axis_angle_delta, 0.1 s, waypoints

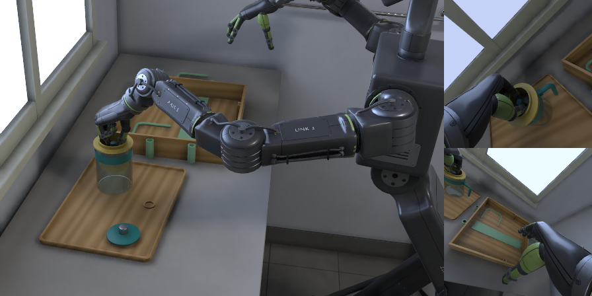R 447 -207 307, 0 0 -100, 100 0 0, 96, tips 15 -12 123, 21 106 124, 4 106 125, -13 107 122, -28 104 102. L 697 184 144, 2 0 -100, -100 -1 -2, 3, tips 15 -34 124, 16 -60 126, 7 -45 62, -10 -43 56, -22 -42 51. Camera 117 1432 991, 20 -83 -53, -96 -27 6

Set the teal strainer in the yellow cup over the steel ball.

right position: 0.0 0.0 0.0; rotation: 0.12 0.10 0.99 0.1
left position: 0.0 0.0 -0.1; rotation: 0.11 0.96 0.26 0.1; gripper: 0.8; thumb: 0.0 0.2 0.0; index: 0.0 -0.3 0.0; middle: 0.0 0.0 0.0; ring: 0.1 0.1 0.1; little: 0.1 0.1 0.1
